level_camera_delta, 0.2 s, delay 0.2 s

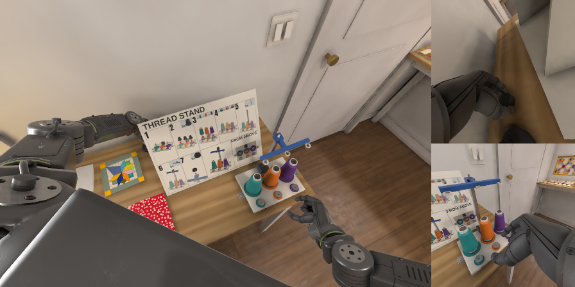R 230 582 170, -51 76 41, 62 0 78, 24, tips 12 13 104, 12 64 105, 5 36 63, -8 34 55, -18 33 50. L -236 727 519, 0 100 0, -70 0 -71, 24, tips 13 -20 104, 20 -57 105, 5 -56 105, -8 -33 49, -18 -33 44. Base. Head 23 56. Camera 741, 0 83 56, 100 0 0

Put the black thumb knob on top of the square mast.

R500500500500500500501t500500500i500500500m500500500r500500500l500500500 L495458493498504499485t500490498i499506498m500505498r500499499l500499499 B500500500
